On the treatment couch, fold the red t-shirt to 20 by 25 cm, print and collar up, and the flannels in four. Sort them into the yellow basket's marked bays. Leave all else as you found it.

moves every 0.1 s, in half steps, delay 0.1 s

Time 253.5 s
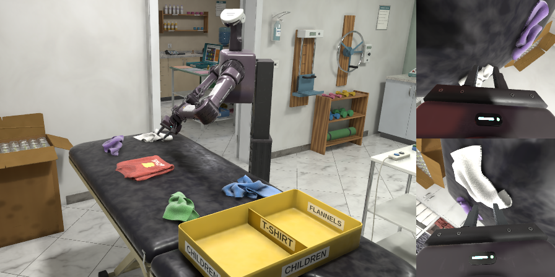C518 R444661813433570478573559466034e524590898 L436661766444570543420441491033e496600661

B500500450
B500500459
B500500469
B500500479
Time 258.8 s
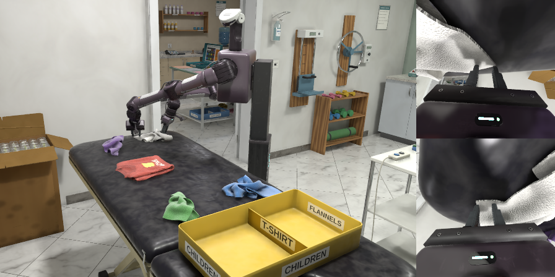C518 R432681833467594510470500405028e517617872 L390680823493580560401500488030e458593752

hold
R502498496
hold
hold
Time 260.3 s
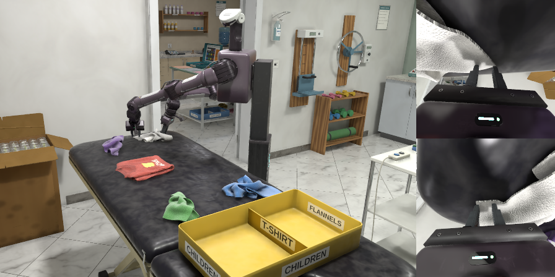C518 R432681832467594510470500405028e517618872 L390681823492580560401500487030e458593752

hold
R503504499
hold
R503504499
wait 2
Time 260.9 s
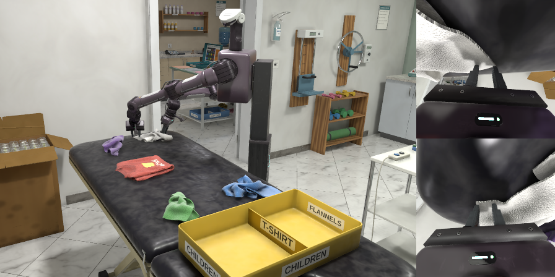C518 R432682832467594510470500405028e517618872 L390681823492579560401500487030e458593753

R503504499500500500495 L506500496500500500494
hold
hold
hold
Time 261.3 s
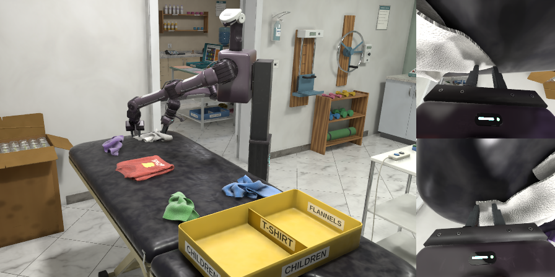C518 R432682832466594510470499405023e517618872 L390681823492579560401500487030e458593753

R503504499501500498497
L509500495
L509500495500500500497
L507500494500500500490
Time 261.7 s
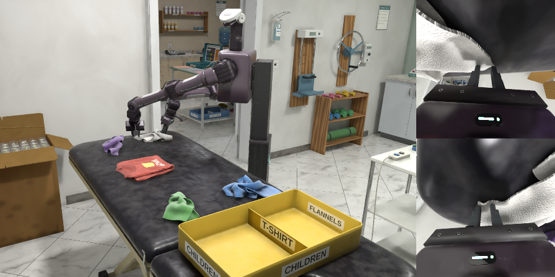C518 R432682832467594510470500405020e517618872 L390681823493579560401501487021e458593753

R503504499500500500497 L507500494499500502497
R501504498 L509502495499500502503
R502504496500500500494 L511500496500500500497
R502506496 L512500497
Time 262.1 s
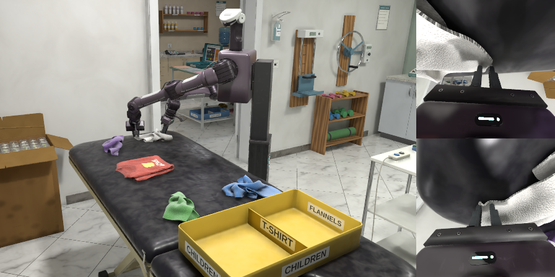C518 R432682832466594510470500405013e517618872 L390681823492579561401500487018e458593752

R502506496500500500496 L512502497498500499491
R502504494 L512500497498500499491
R501504494501500498495 L512500497500500500495
R501504494499500497495 L512502497
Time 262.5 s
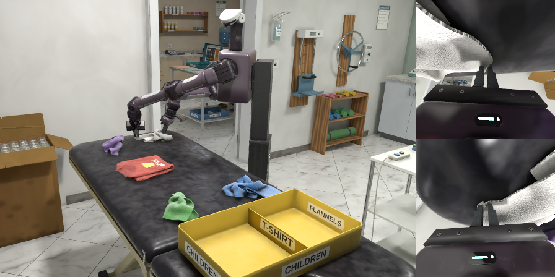C518 R432682831466594510470500405009e517618871 L391681823493579560401501487004e458593752

R501504494 L511502494
R501504494500500500500 L513502495
L513502495
R502502496 L511502494498500499490
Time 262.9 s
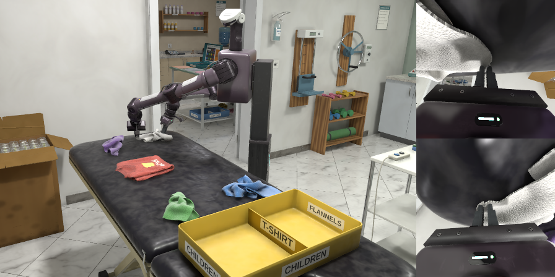C518 R431682831467594510470500405008e516618870 L392681824492579561401500487004e457596746

hold
hold
R502500496 L509498495
R501482498502496501500 L508482492499498502500
